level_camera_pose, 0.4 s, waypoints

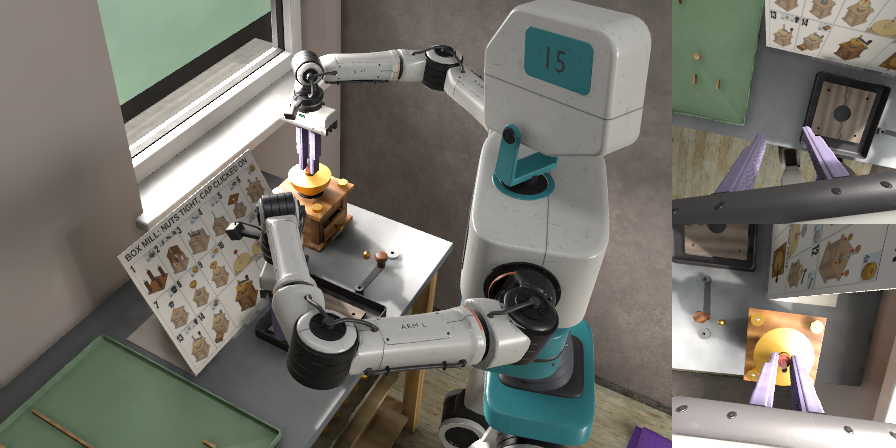R -62 1027 1416, 0 100 0, -83 0 55, 19. L -91 1017 919, 0 100 0, 19 0 98, 61. Base. Camera 1215, 0 65 76, 100 0 0
R485757604500600500417500555019 L477754480500600500519500598061 B500500500

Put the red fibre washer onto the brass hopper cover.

R485757604500600500417500555036
